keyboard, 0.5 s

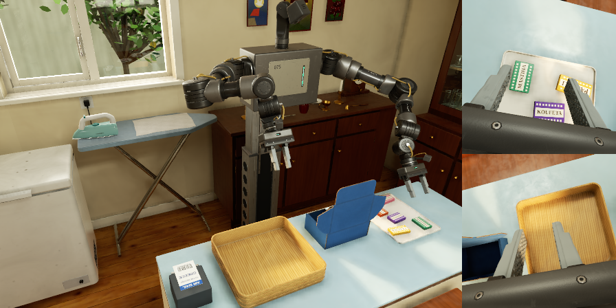R 170 564 982, 20 83 -52, -93 0 -37, 34. L 801 817 1179, 23 76 -61, -93 0 -36, 68. Base. Camera 1795, -1 47 89, 100 1 0

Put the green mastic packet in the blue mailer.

L> d25 f73 s5 k2 l1 x3
